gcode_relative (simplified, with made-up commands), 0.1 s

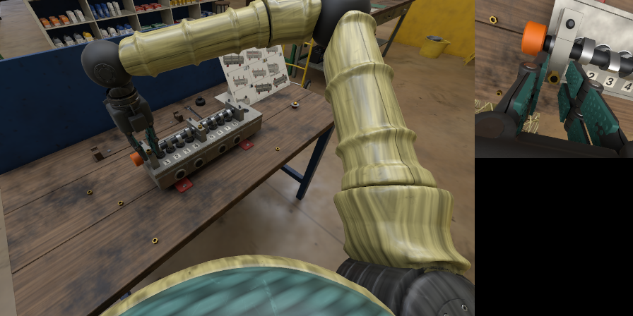R 599 49 177, 1 0 -100, 33 -94 1, 24. Base. Camera 124 -31 572, 63 -26 -73, -38 -92 0

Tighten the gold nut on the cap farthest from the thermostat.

G91 G1 X-0.2 Y-0.3 Z0.4 A-0.2 B-0.1 C11.5 S24.0
